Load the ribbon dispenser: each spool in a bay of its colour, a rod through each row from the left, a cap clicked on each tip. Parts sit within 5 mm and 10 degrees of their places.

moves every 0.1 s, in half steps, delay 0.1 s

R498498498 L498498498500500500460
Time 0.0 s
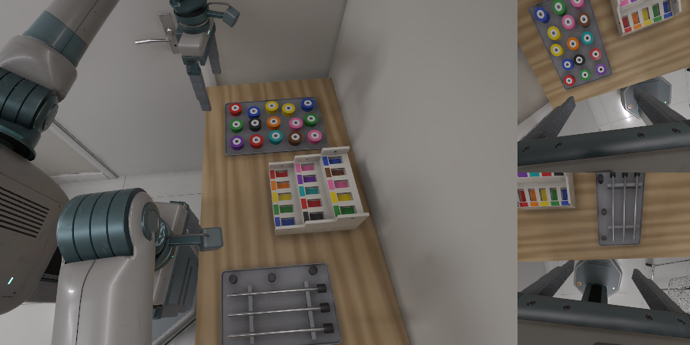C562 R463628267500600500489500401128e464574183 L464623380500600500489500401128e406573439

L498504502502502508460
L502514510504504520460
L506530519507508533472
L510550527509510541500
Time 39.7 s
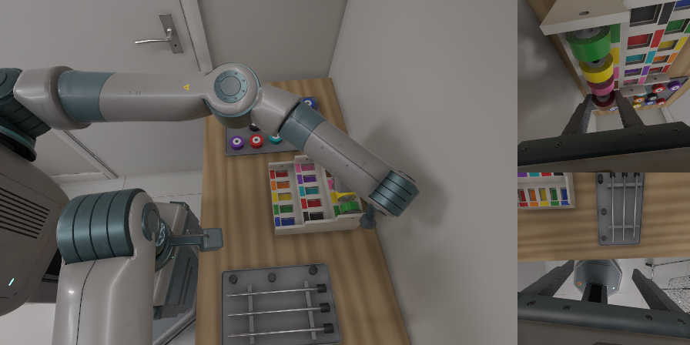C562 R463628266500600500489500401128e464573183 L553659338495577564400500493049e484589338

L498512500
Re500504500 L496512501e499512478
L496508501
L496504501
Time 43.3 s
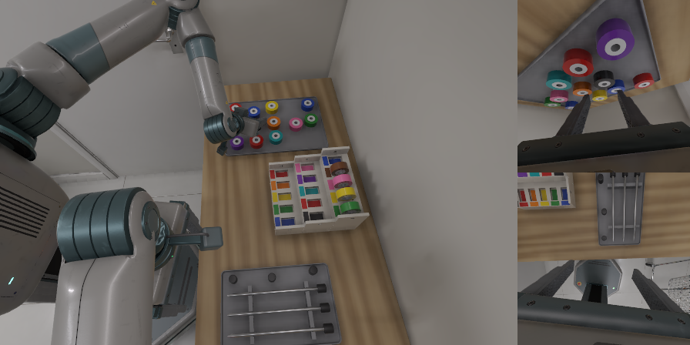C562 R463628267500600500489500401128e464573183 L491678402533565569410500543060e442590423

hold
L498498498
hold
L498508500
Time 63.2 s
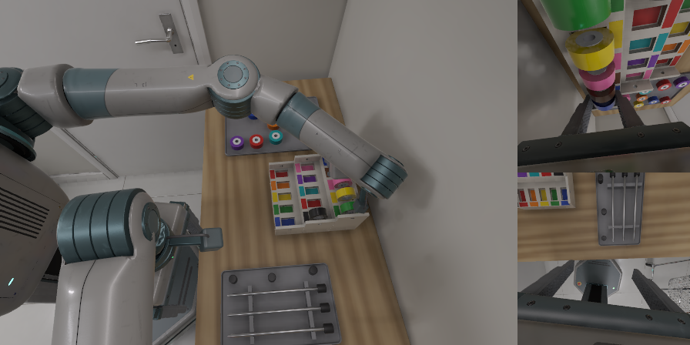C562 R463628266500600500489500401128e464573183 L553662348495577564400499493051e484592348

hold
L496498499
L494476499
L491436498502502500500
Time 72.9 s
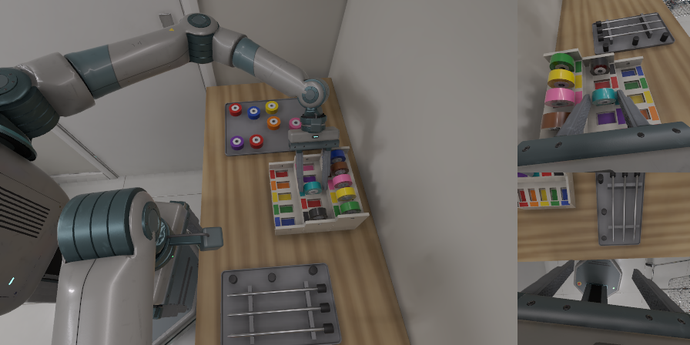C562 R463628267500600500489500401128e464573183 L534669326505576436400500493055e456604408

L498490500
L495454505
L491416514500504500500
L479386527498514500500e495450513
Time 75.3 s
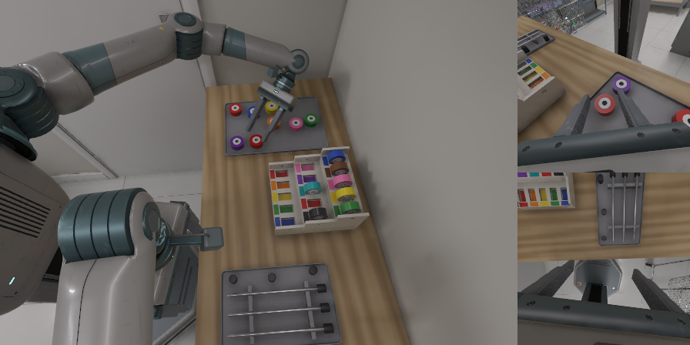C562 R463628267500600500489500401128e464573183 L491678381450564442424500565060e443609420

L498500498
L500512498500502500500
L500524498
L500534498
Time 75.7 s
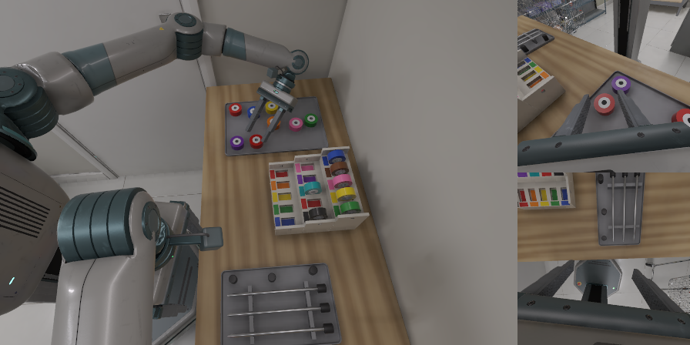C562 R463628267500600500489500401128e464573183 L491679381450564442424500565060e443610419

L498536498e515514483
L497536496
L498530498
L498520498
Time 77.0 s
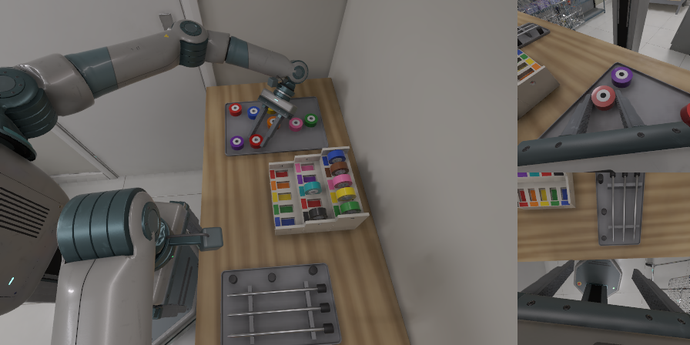C562 R463628267500600500489500401128e464573183 L491687381450564443425500566049e445613417

L510426480521492492500
L516412470531488490500
L522414459536484488500
L529418451542482487500
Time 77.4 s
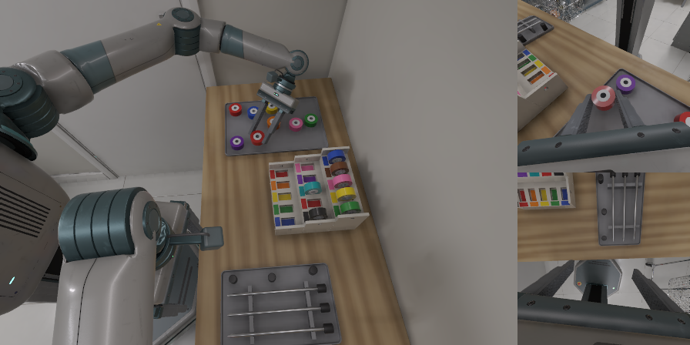C562 R463628267500600500489500401128e464573183 L494675377456575450421494561049e441605422

L535420444544482487500e510440500
L542422436544482485500
L546424427544482485500
L547426423542482485500
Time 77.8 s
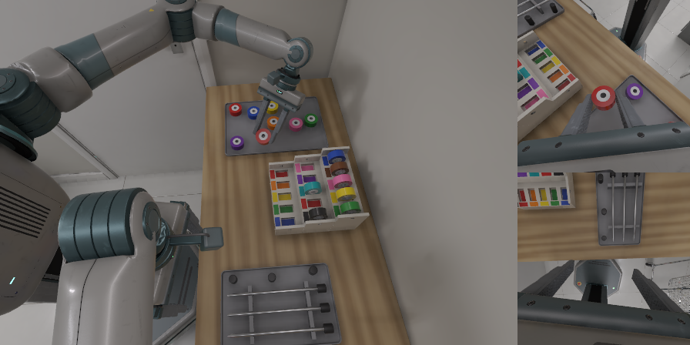C562 R463628267500600500489500401128e464573183 L500663368467588466415487551049e443596422

L550430418544482485500
L554434415544482485500
L556440413544482485500
L557446413544482487500
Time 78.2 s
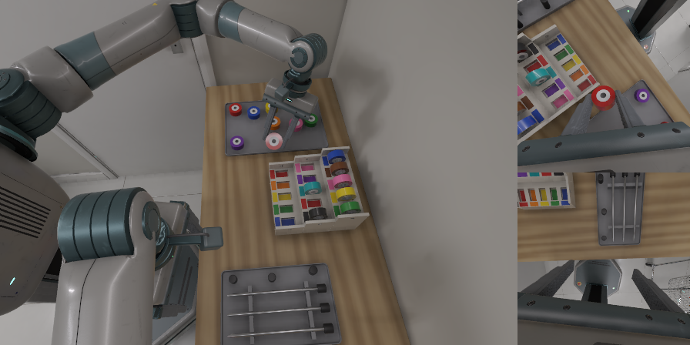C562 R463628267500600500489500401128e464573183 L509653355477596485409484538049e453588412

L557454411544482485500
L557462411546482484500e589452379
L555470411546482484500
L554478413546482484500
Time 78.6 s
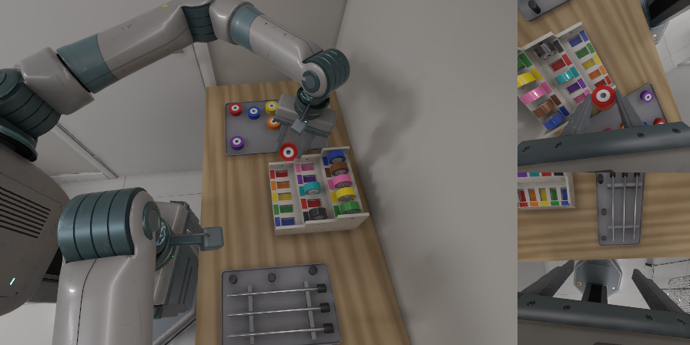C562 R463628267500600500489500401128e464573183 L518647341485599508405483525049e467581395

L552488418544482485500
L551498422544484485500e563466350
L546508427544484485500e556470345
L541520432546484484500e547476341
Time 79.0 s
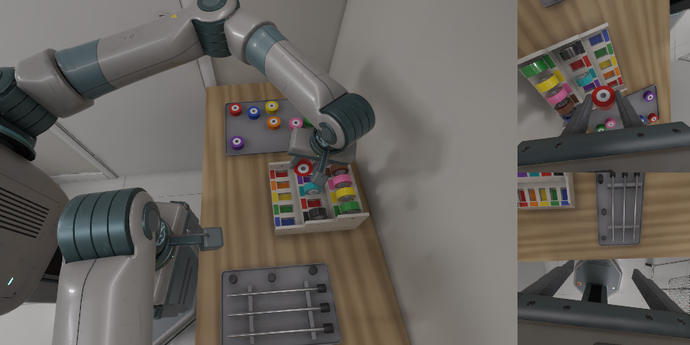C562 R463628267500600500489500401128e464573183 L526646328490595530402486512049e477576373

L536532439545482482500e540490339
L532546448545482482500e532510340
L526558458543484483500e524530350
L520564469540486486500
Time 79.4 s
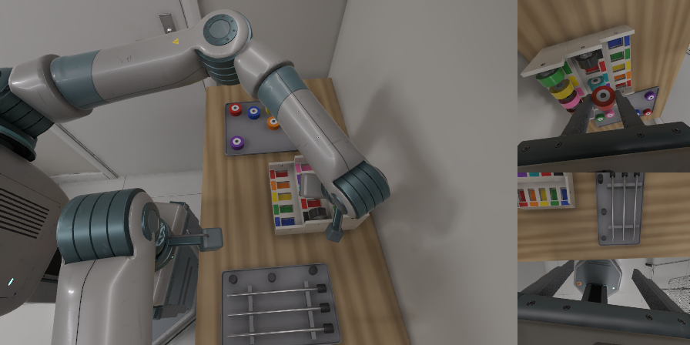C562 R463628266500600500489500401128e464573183 L532653319494585552400493499049e483575348

L512566479532488487500
L505564487521492492500
L503552493511496496500
L500532498
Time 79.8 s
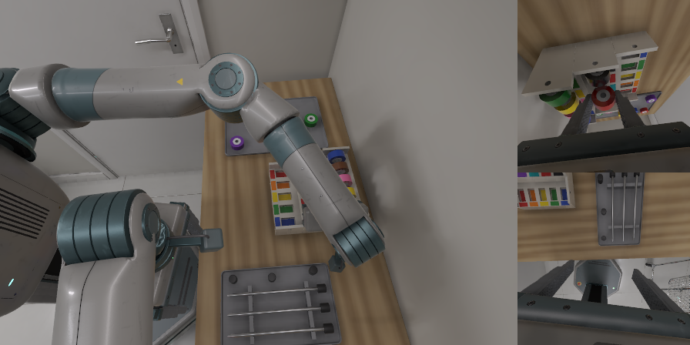C562 R463628266500600500489500401128e464573183 L534663317494577564400499493049e484584335

hold
hold
L496500501
hold
hold
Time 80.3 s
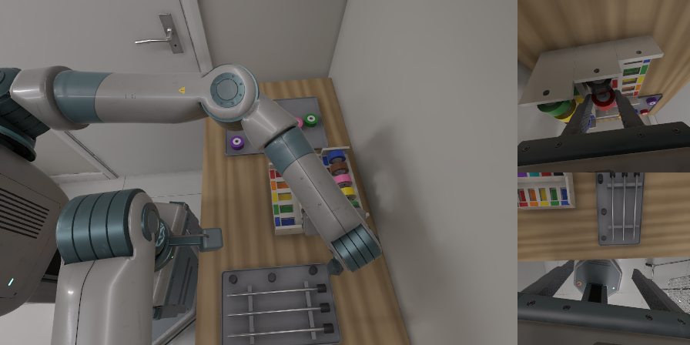C562 R463628266500600500489500401128e464573183 L534665316495577564400499493049e484585334

hold
hold
L496498503
hold
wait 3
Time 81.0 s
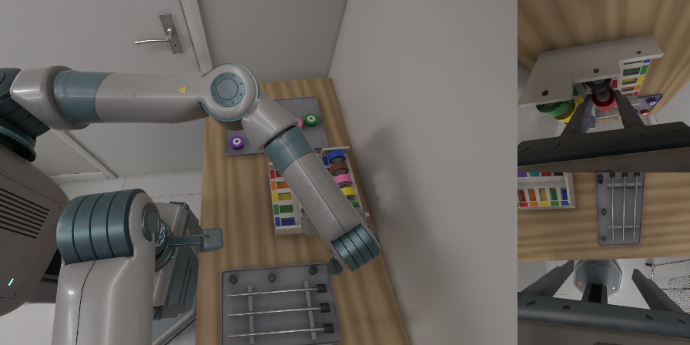C562 R463628266500600500489500401128e464573183 L534665317495577564400499493049e484585334

L498500500502500498500
L502502500
L502506502
L502510502
L500512502500500498500
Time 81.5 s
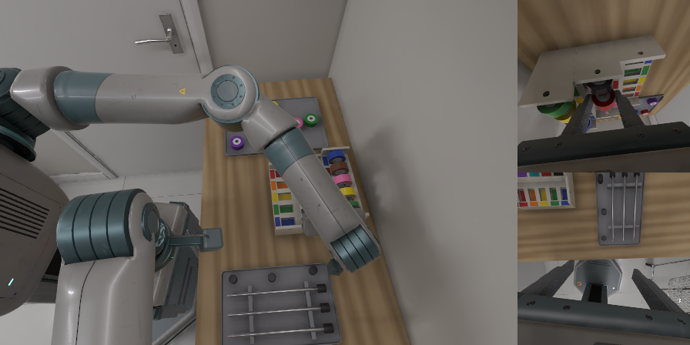C562 R463628266500600500489500401128e464573183 L535666317495576565400500493049e484586334

L498512500
L496510501
L496510501
L498510500
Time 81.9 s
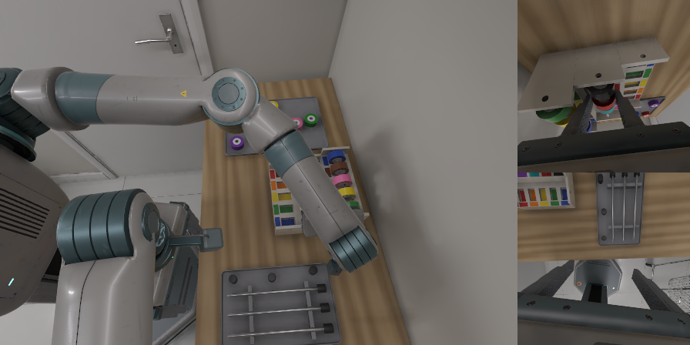C562 R463628266500600500489500401128e464573183 L535669317496576564400501493049e484587334

L498506500
hold
hold
L496500501500500500510
L498500500500500500506
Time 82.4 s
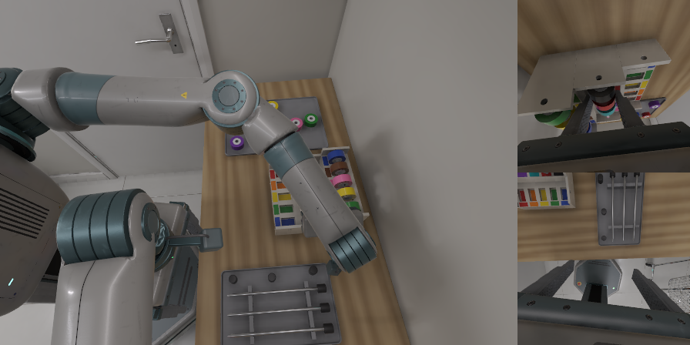C562 R463628266500600500489500401128e464573183 L535669317496576564400501493049e484588333

hold
L498498500
L496490501
L490456502
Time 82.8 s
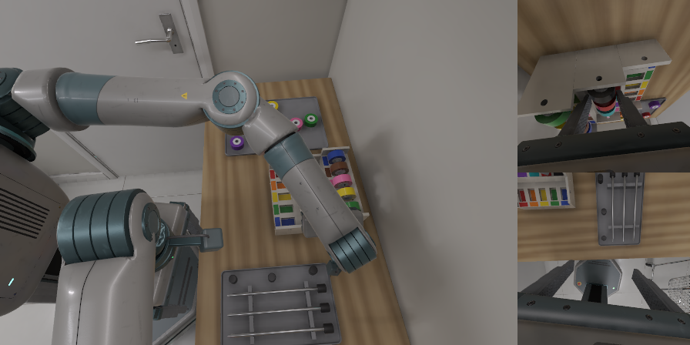C562 R463628266500600500489500401128e464573183 L535670317496576565400501493055e484588333

L483418508502500500500e499448515
L466390525504500501500e494420540
L448386545506500501500e489396553
L426406568e484402581
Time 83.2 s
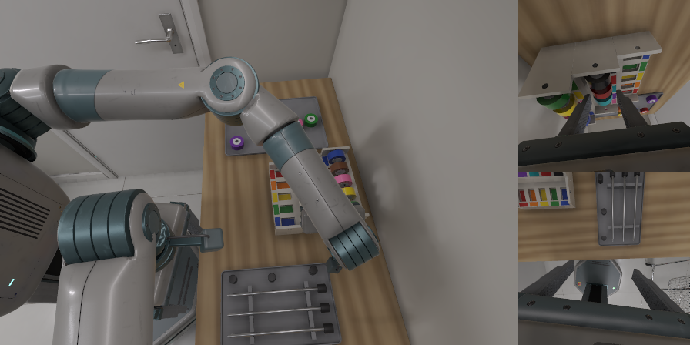C562 R463628266500600500489500401128e464573183 L532658319496576565400501493055e483577339

L412430586507498503500e479420596
L400458600507498503500e478448609
L397480605509498502500e474464610
L396498607
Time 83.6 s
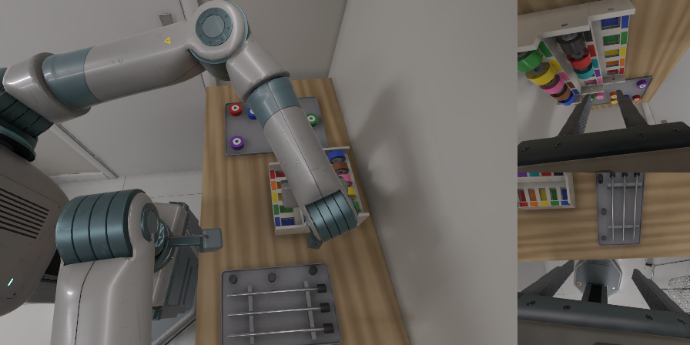C562 R463628266500600500489500401128e464573183 L519647332496573568400501493055e480565356

L396512607507498503500
L397522605507498503500
L397532605507498503500
L401540602507498503500e468518592
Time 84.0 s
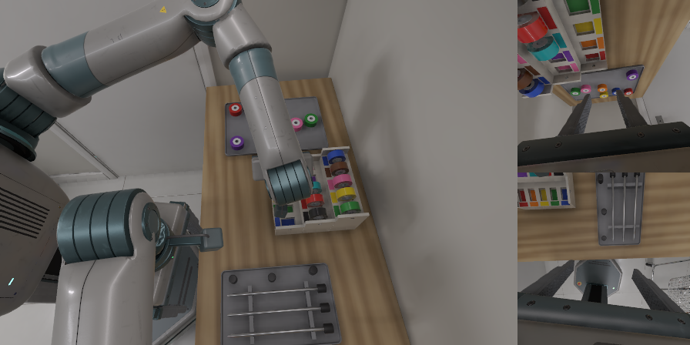C562 R463628266500600500489500401128e464573183 L504649349496571571400501493055e475564374

L402548600507498503500e468522584
L406556597
L409564594506500501500
L414574589506500501500
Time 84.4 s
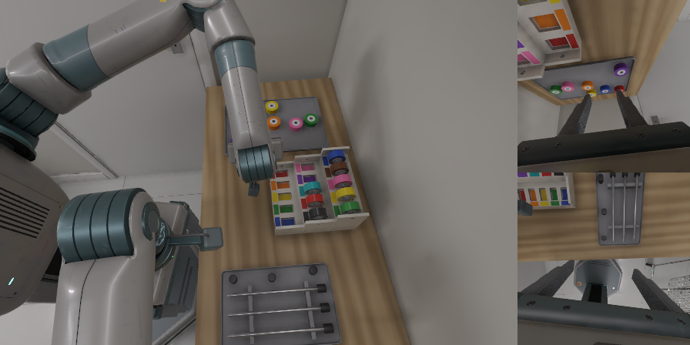C562 R463628267500600500489500401128e464573183 L489657365495568573400500493055e469568387

L419584582509500502500
L432594567e486576542
L449594551506500501500e495576524
L468570531504500501500e499560513
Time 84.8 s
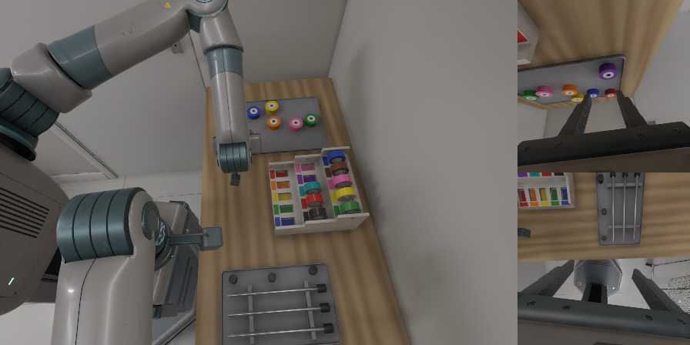C562 R463628267500600500489500401128e464573183 L477671378495566575400500493055e466578395

hold
hold
hold
hold
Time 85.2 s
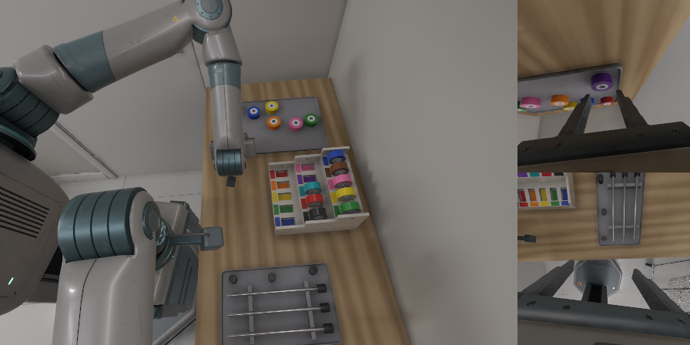C562 R463628267500600500489500401128e464573183 L474678381494564576400500493055e466583396

hold
hold
hold
L499496496
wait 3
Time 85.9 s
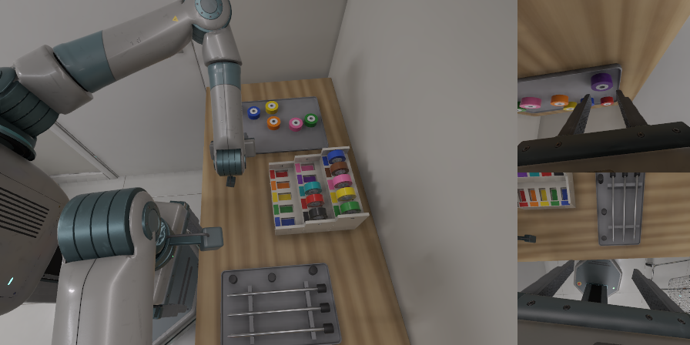C562 R463628267500600500489500401128e464573183 L474678381494564576400500493055e467583396

hold
L498512498
L498524498
L498536500502500498500
L498536500
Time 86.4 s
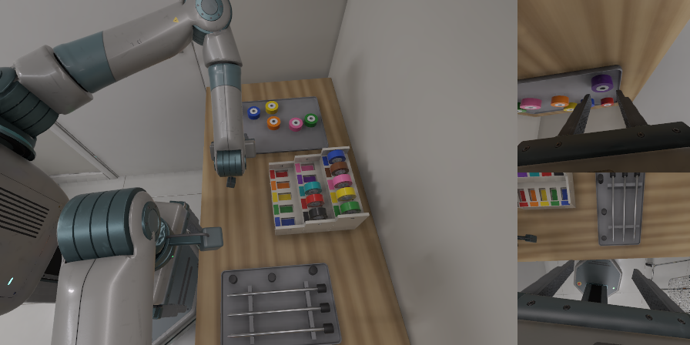C562 R463628267500600500489500401128e464573183 L474680381494564576400500493055e467585395

L498534500
L498530498500500500500
L498522498
hold
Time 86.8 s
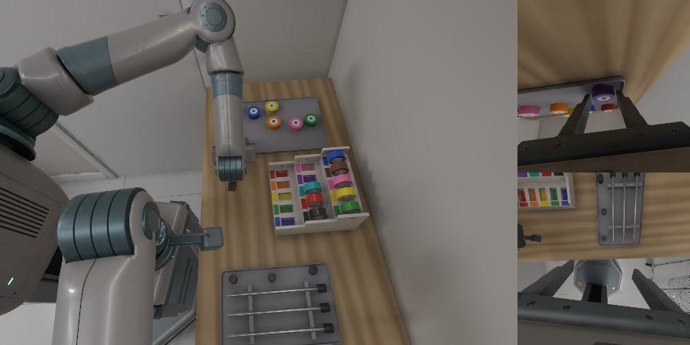C562 R463628267500600500489500401128e464573183 L474686381495564577400500493055e468589394

hold
hold
L498500498500500498491
hold
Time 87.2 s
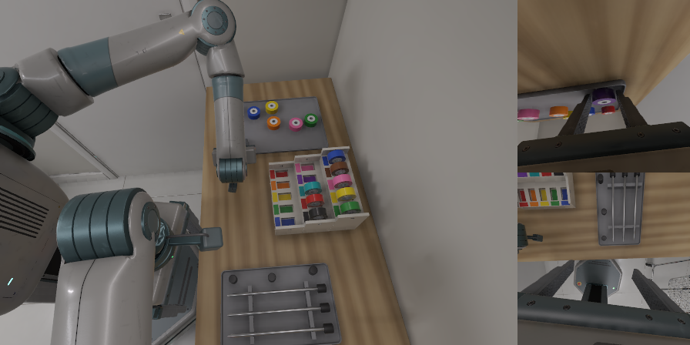C562 R463628267500600500489500401128e464573183 L474687381495564577400500493055e468589394

hold
hold
L498494498498500500495
L503470493492500500500
L512442487481500498500
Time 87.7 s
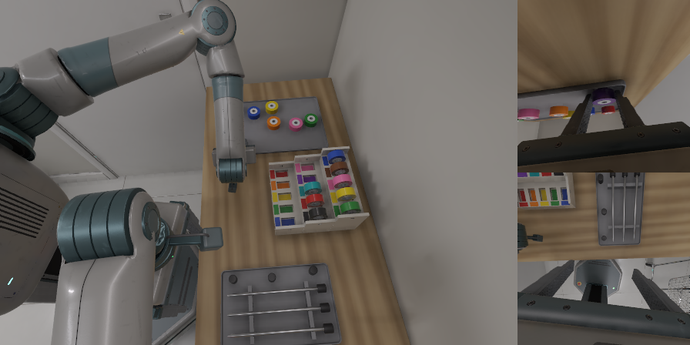C562 R463628267500600500489500401128e464573183 L474687381495564577400500493049e468588394

L522422479469500498500
L533420473460498496500e446428564
L544426464454498497500
L554432456452500496500
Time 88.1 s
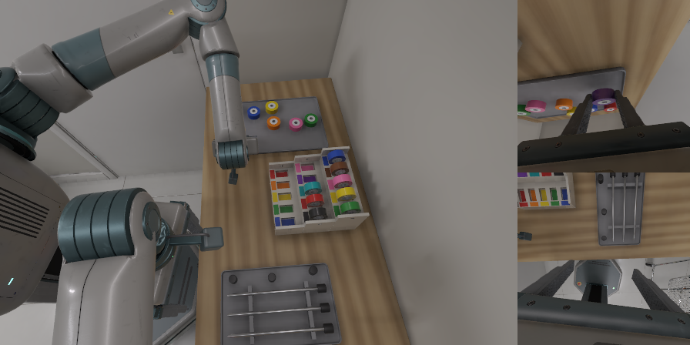C562 R463628267500600500489500401128e464573183 L478676378495576565400500492049e460578404

L563436448450500496500
L570440443450500494500
L575446439448500494500
L581450436448500494500
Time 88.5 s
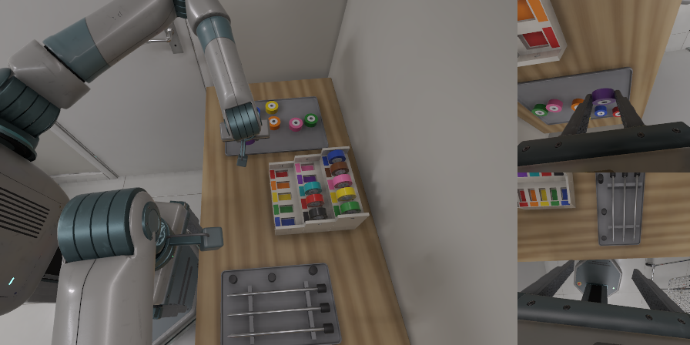C562 R463628267500600500489500401128e464573183 L488666370496591542400500492049e452572412

L584456434448500494500e486496513
L586460431450500494500e495498505
L588468431450500494500e502504500
L588472431450500494500
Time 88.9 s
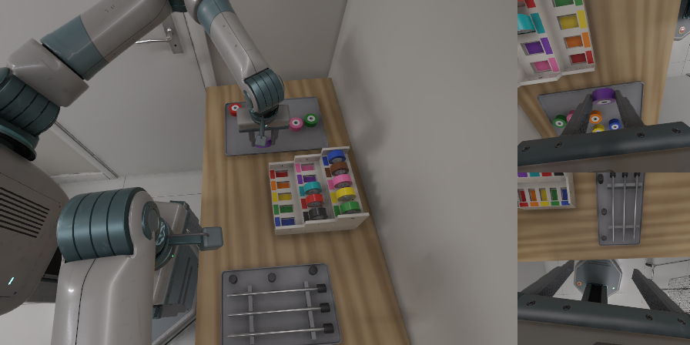C562 R463628267500600500489500401128e464573183 L502660360498599515400499492049e450572414

L586478431450500494500
L584484434450500494500
L579492437448500494500
L575498439448500494500
